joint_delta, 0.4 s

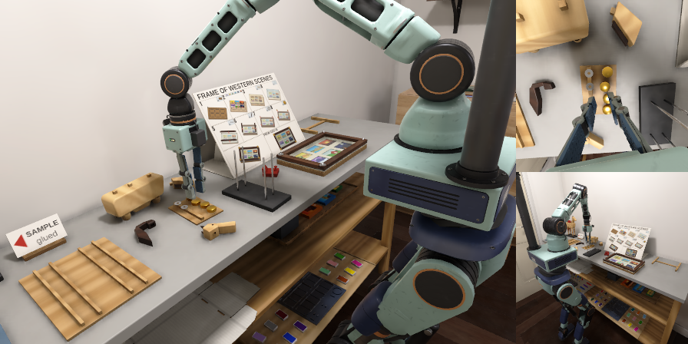R joints -13 51 23 86 -24 48 34, 527 263 67, -1 -1 -100, 19 -98 1, 28. Torso joints 384. Base. Camera -167 747 477, 63 -66 -41, -74 -66 -6

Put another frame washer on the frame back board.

R472561497398497533485500 B500500500
